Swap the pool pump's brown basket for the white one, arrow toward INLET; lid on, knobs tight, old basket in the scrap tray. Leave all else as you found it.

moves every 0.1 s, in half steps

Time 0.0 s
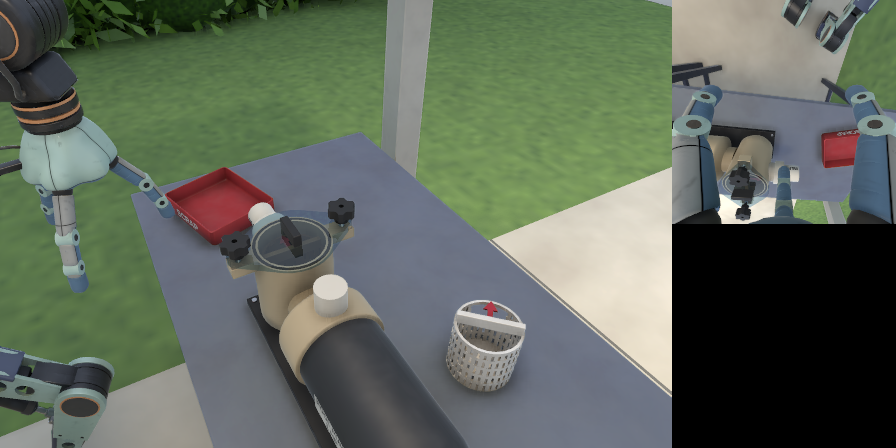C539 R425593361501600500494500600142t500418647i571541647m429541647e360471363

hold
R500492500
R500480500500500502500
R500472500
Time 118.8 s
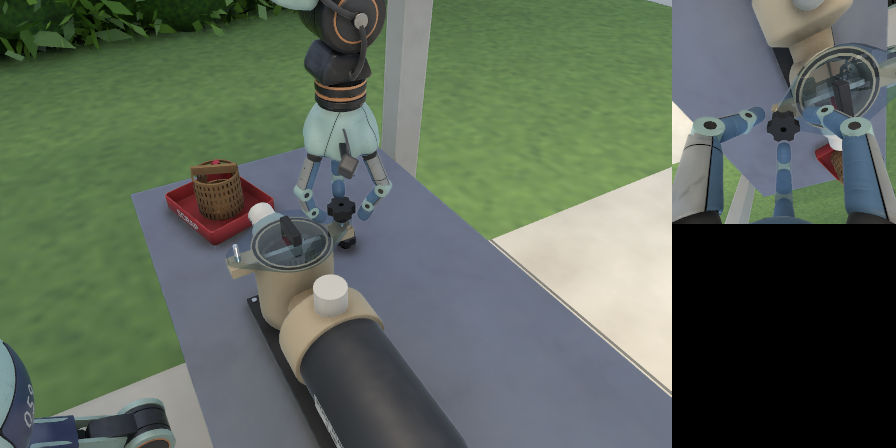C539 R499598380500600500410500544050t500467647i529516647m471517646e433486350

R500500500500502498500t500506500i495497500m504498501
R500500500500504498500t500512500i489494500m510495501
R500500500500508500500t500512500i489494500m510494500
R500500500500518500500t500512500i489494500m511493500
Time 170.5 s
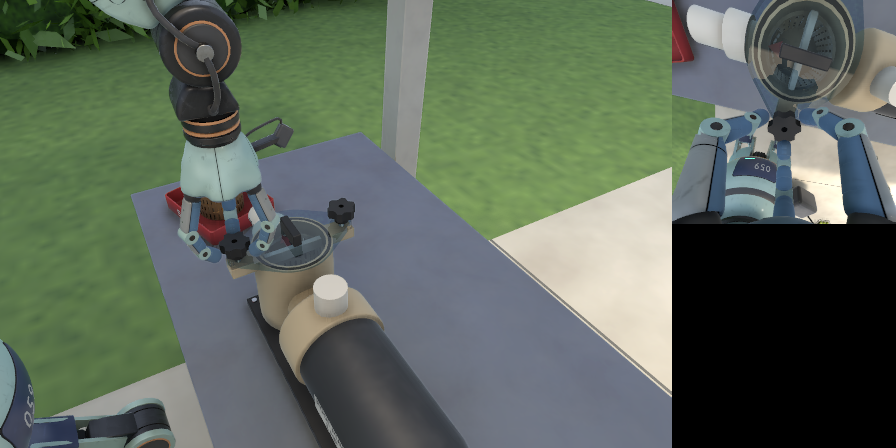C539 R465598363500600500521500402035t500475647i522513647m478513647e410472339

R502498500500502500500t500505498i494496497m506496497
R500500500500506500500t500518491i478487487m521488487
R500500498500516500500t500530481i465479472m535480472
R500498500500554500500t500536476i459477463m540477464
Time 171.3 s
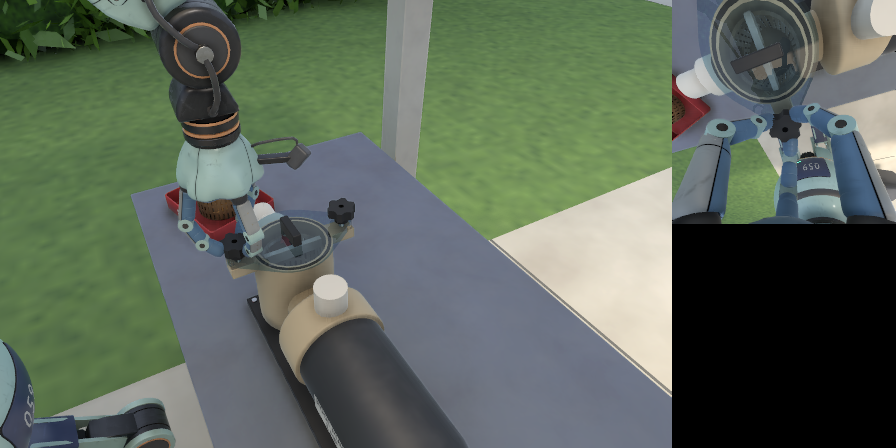C539 R465599363500600500458500409025t500480645i522502645m489516644e410472340

Ri453490464m530468467
Rm529467467
Ri453491464m529466466
Rt500525485i459490472m527473474
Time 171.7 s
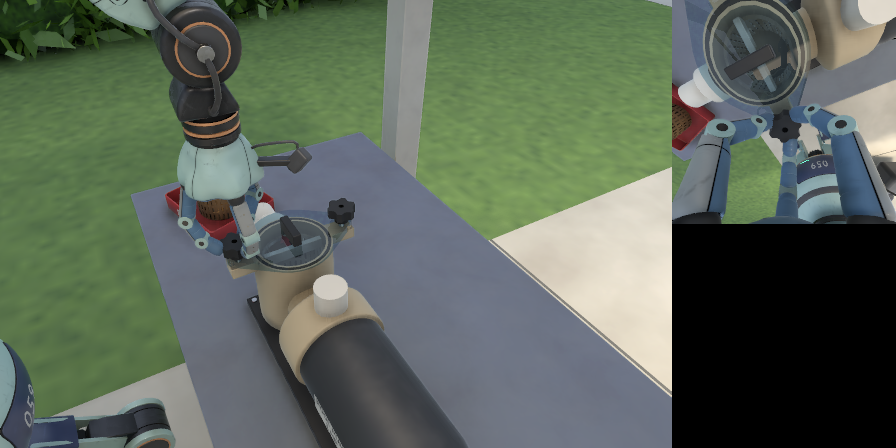C539 R465599363500600500453500412025t500480645i522503645m488516644e410472340

Rt500509496i486496494m510490494
Rt500499500i501500500m500501500
Rt500497500i503501500m498502500
Rt500496500i504502500m496502500
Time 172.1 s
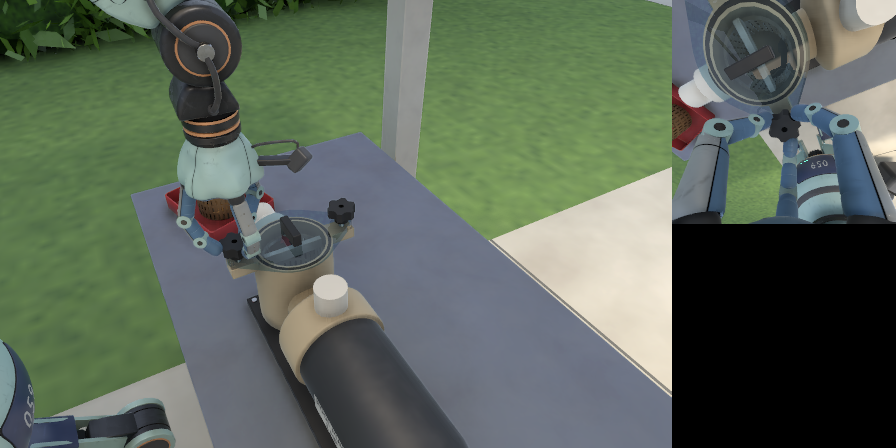C539 R465598363500600500453500412031t500477645i525504646m486518645e410472340

Rt500484500i512511500m483505500
Rt500484501i509513501m480504501
Rt500489501i506512501m485501501
hold
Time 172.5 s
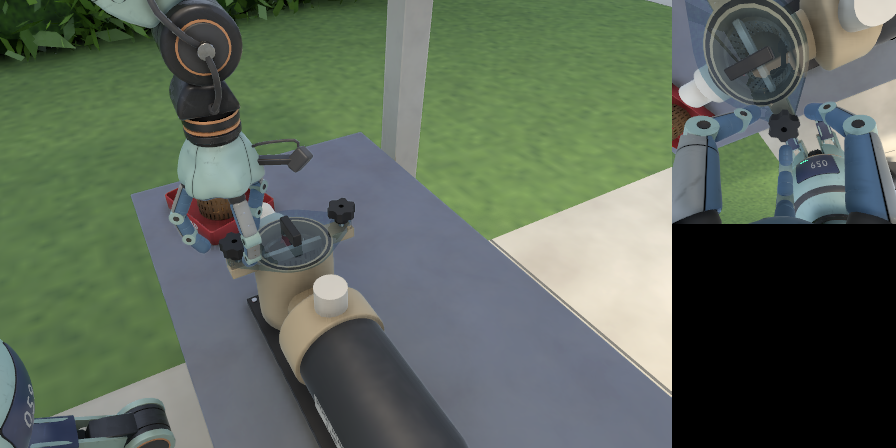C539 R465598363500600500453500412059t500462646i533516646m468520646e410472340

Ri500503500
Ri500502500
Rm500499500
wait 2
R500496500
R500484500
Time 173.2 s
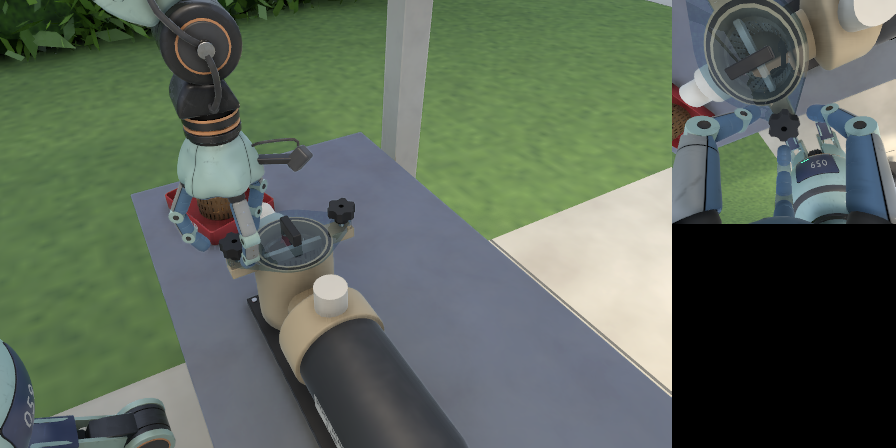C539 R465597363500600500453500412060t500462646i533519647m467519646e410472339

R500470500
R500456498
R500444498
R500436500
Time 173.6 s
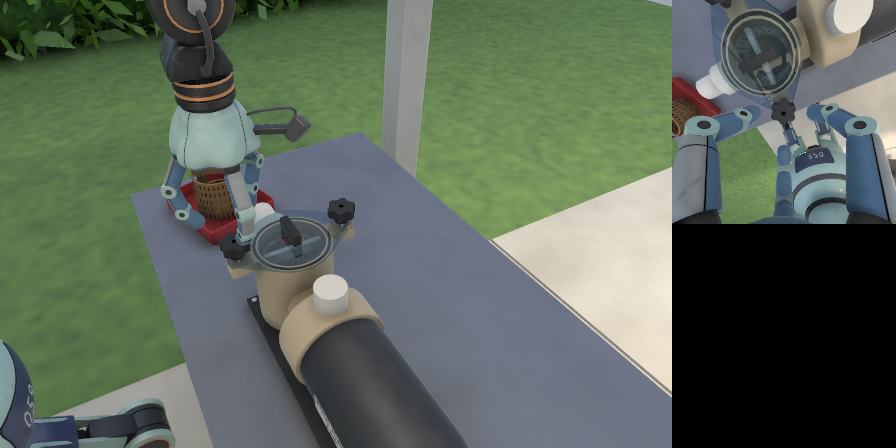C539 R465587363500600500453500412060t500462646i533519647m467519646e404469337

R500436500
R500444500
R500458500
R500478500
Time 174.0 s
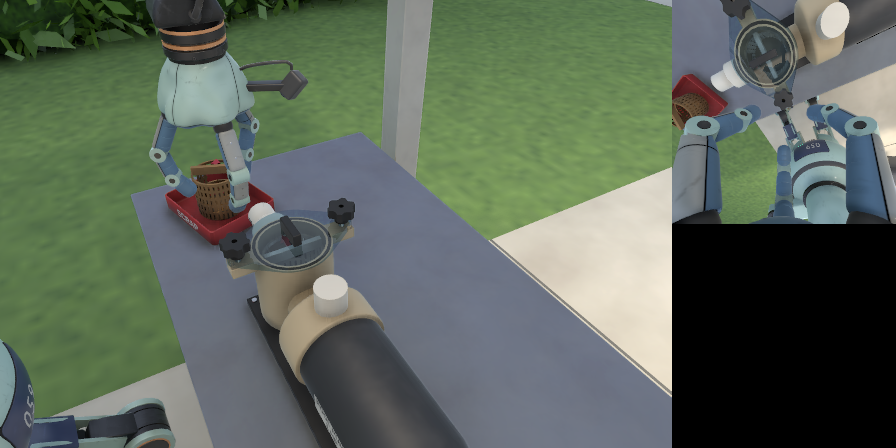C539 R465576363500600500453500412060t500462646i533519647m467519646e397467334

hold
hold
hold
R500524500500482500500t500505500i496498500m504498500
R502548500502464500500
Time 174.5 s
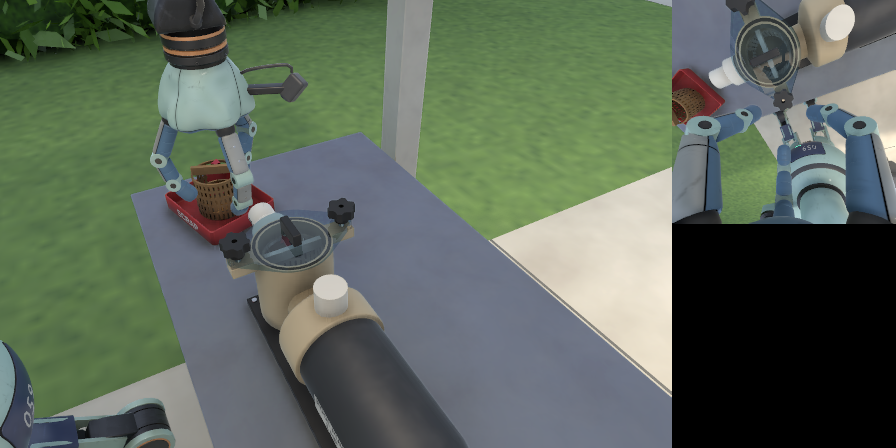C539 R465579363500600500461500408056t500464646i531518647m469518646e397468334

R502564500502452500500i496498500
R500572500500446500500t500508498i489494497m510494497
R498562502500456500500t500501500i499500500m500499500
R500548502500472500500m499500501
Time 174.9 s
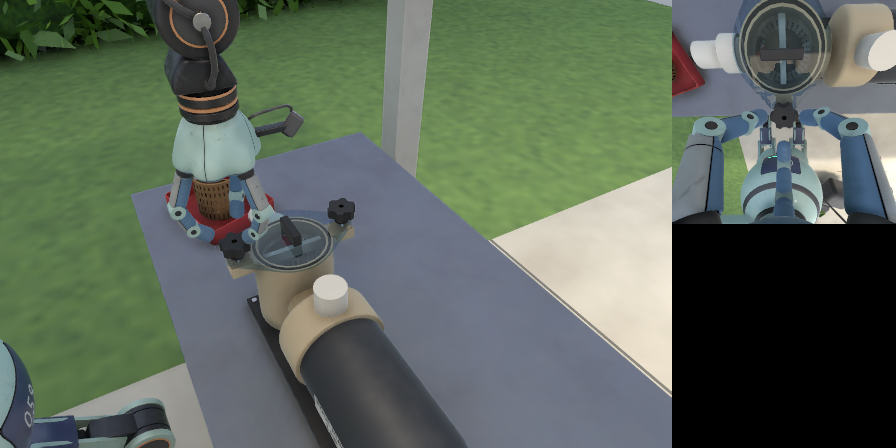C539 R465592363499600500492500400042t500470645i524514645m475514645e406470338

R500536500500486498500t500497501
R500530500i502501501
R500516500
hold
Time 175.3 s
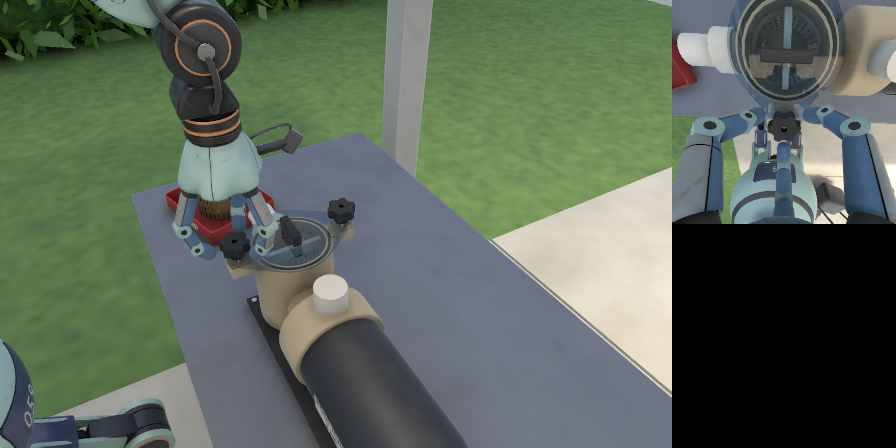C539 R465598363500600500498500400049t500467646i528517647m472516647e410472340

hold
Rt500505500i495497500m505497500
R500500498t500512500i489494500m511494500
Ri489493500m511494500
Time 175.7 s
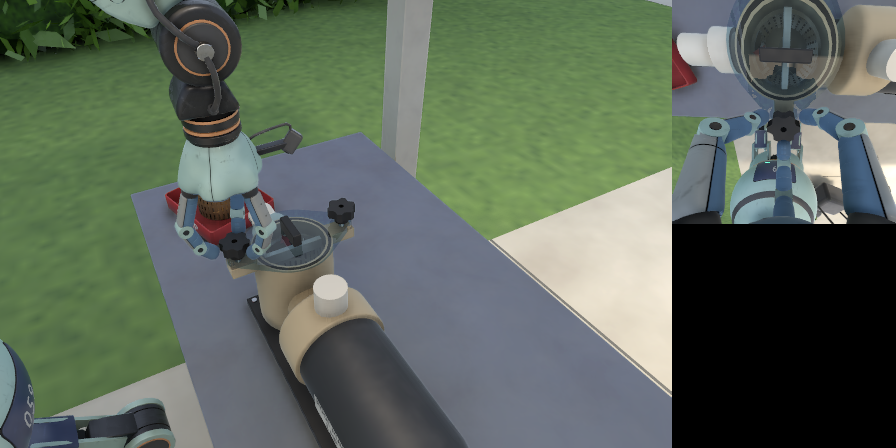C539 R465598363500600500498500400035t500475647i522513647m477513647e410472339

R500500500500502502500t500512500i489493500m511494500
Rt500503498i495497497m505498497
R500500498500502500500t500516491i480488487m521488487
R498502498500506500500t500529481i466480471m534480471
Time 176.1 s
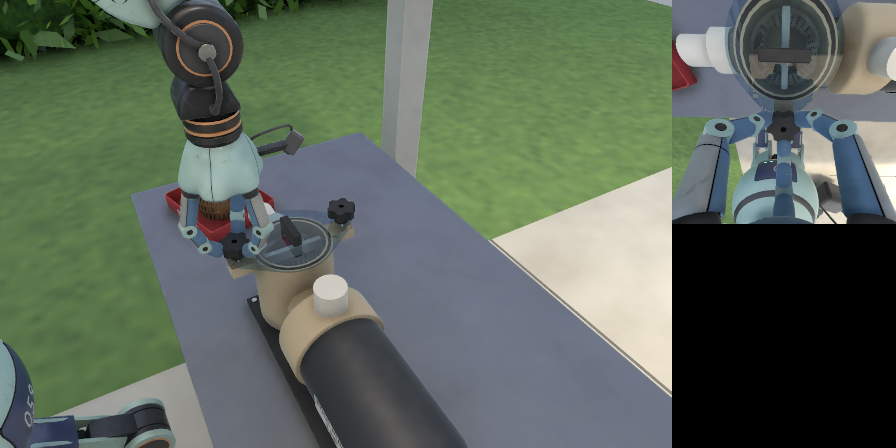C539 R465598363500600500497500400027t500477646i518510646m481510646e410472340

R500500500500512500500t500528484i468482475m532481475
R500498500500524500500t500528484
R498496500500538500500t500526485i469484477
R500496500500558500500t500523487i471487480m527482480
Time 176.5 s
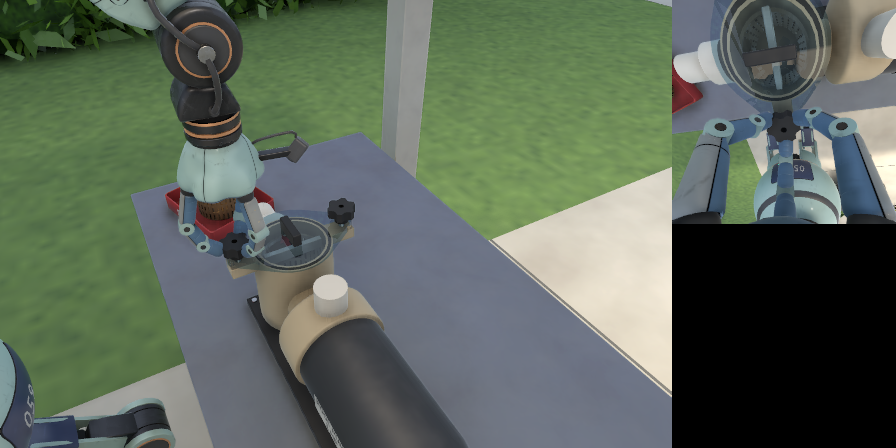C539 R465598363500600500474500404026t500479645i520506645m485513645e410472340

R500496500498568500500t500526485i465487476m528478477
R500496498498546500500t500529483i461488471m530474472
R500496498500518500500t500531480i457488466m531470467
Ri456489467m530469468
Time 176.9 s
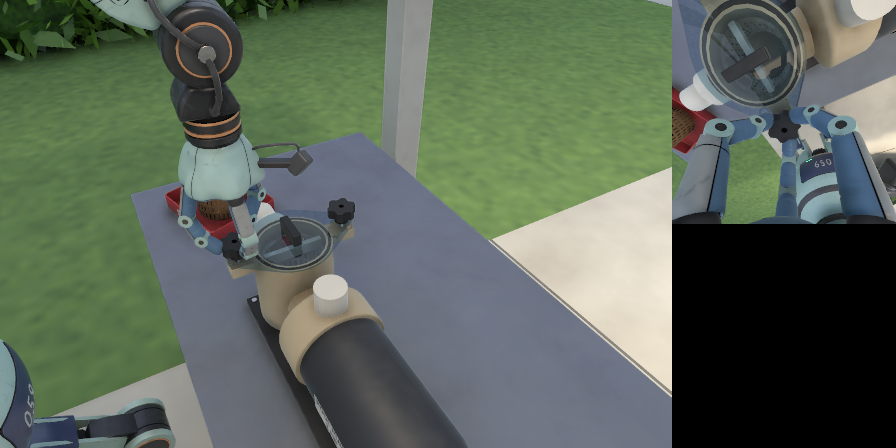C539 R465598363500600500449500414025t500480645i521503645m487515645e410472340

R500496498i456490467m530468468
Rt500524486i463489475m527475475
Rt500509497i487496495m510490495
Rt500499500i501500500m499500500
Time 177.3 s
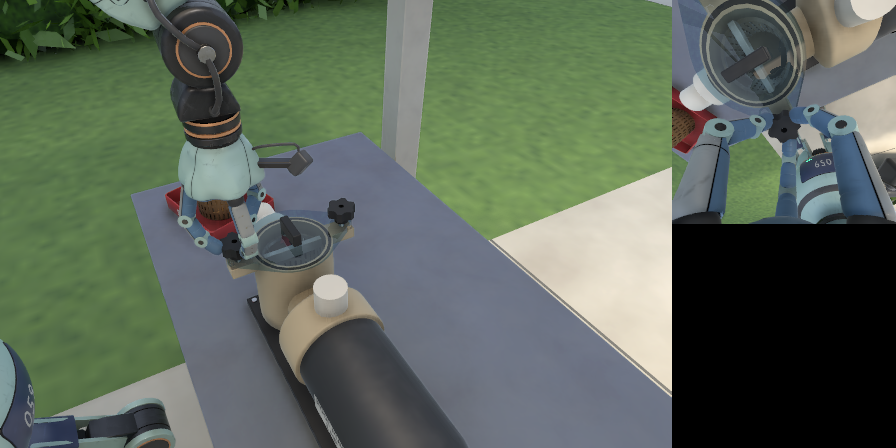C539 R465598363500600500449500414027t500479645i522503645m487516645e410472340

Rt500497500i502502500m497501500
Rt500496500i503503500m496502500
Rt500485500i512512500m484505500
Rt500484501i511513501m482504501
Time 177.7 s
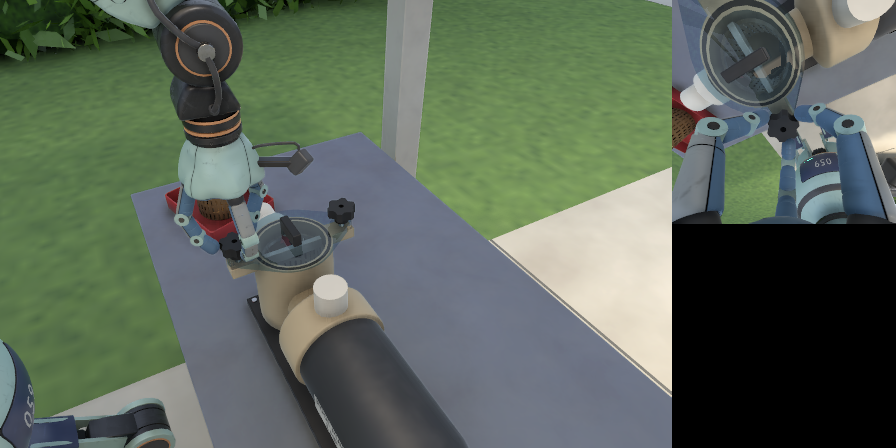C539 R465598363500600500449500414038t500472645i526507645m481518645e410472339

Rt500490501i508511501m486502501
Ri502506501m494500501
hold
Rm499499500
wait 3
R500498500
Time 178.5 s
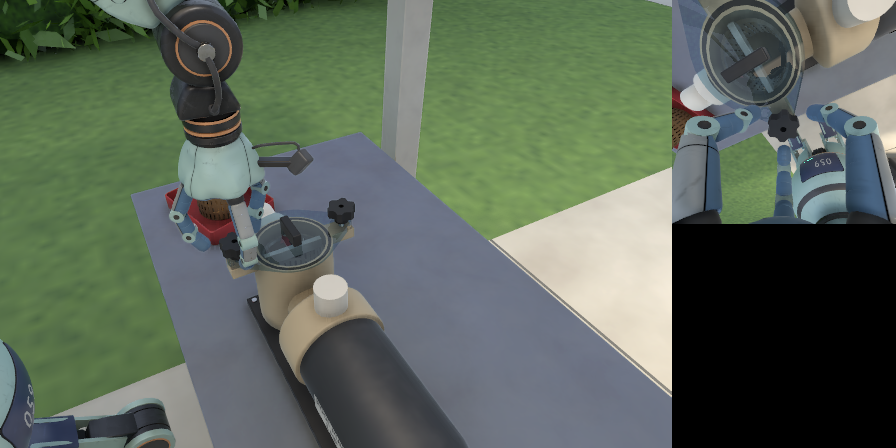C539 R465598363500600500449500414060t500462646i533518647m467519646e410472339

R500484500
R500470500
R500456500
R500444500
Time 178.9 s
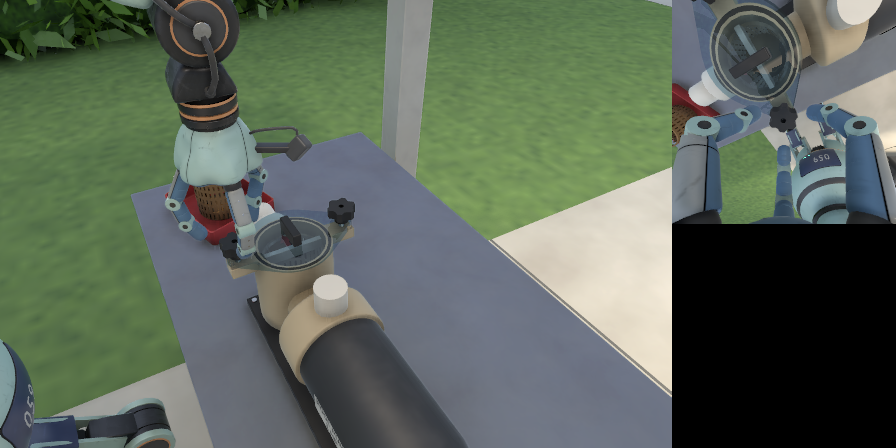C539 R465592363500600500449500414060t500462646i533518647m467519646e406470338

R500436500
R500434500
R500442500
R500458498
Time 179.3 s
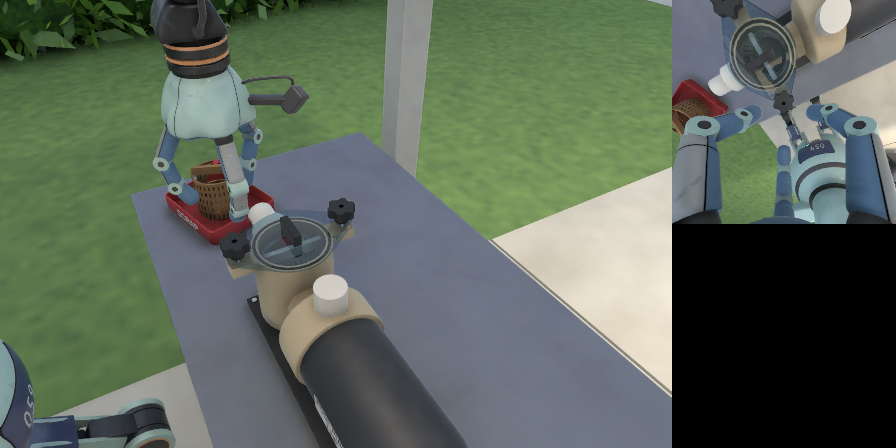C539 R465580363500600500449500414060t500462646i533518647m467519646e398468334

R500478498
R500494500
hold
hold
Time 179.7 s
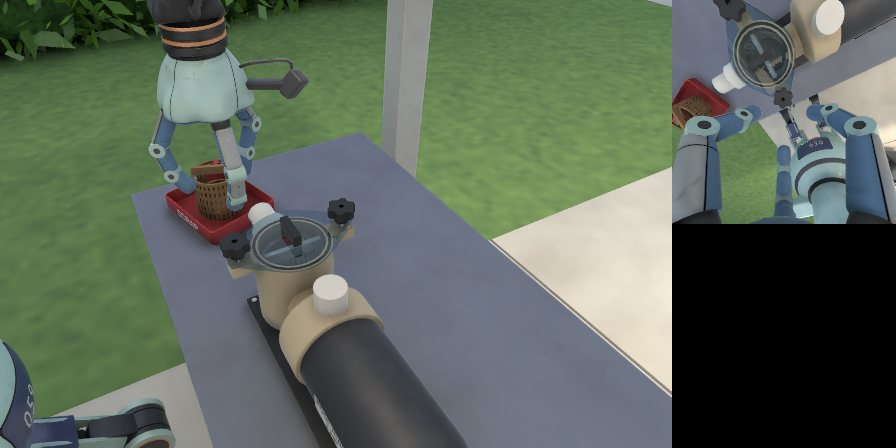C539 R465575363500600500449500414060t500462646i533518647m467519646e396467334

hold
hold
hold
hold
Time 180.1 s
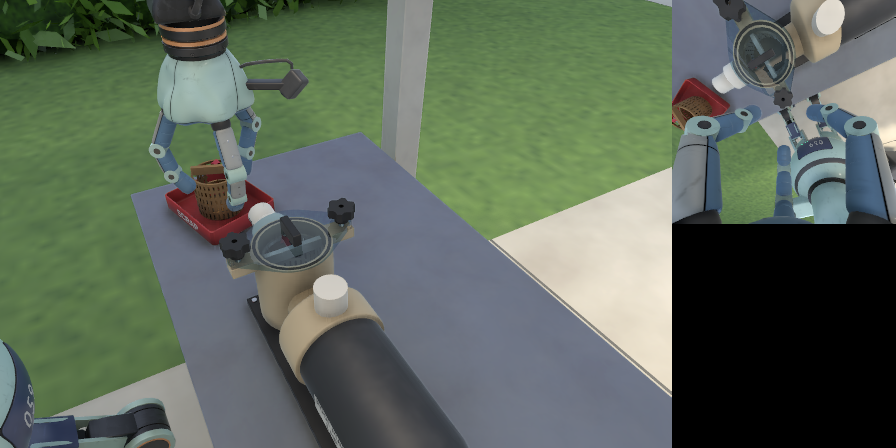C539 R465576363500600500449500414060t500462646i533518647m467519646e396467334

hold
hold
hold
hold
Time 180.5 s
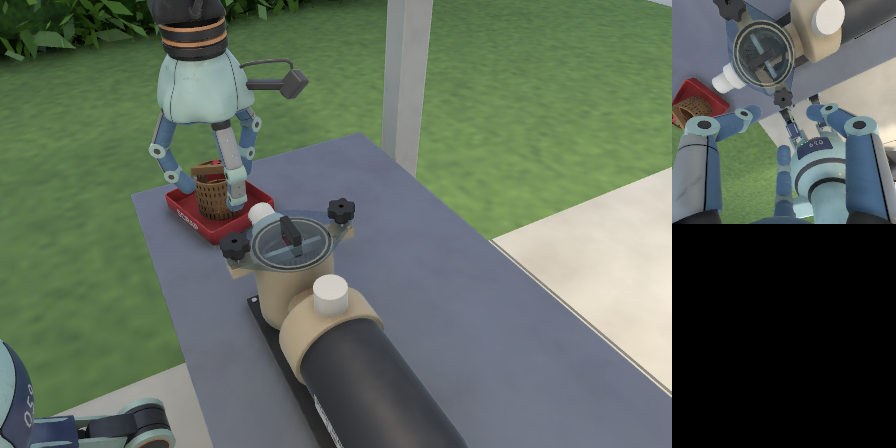C539 R465576363500600500449500414060t500462646i533518647m467519646e397467334

done
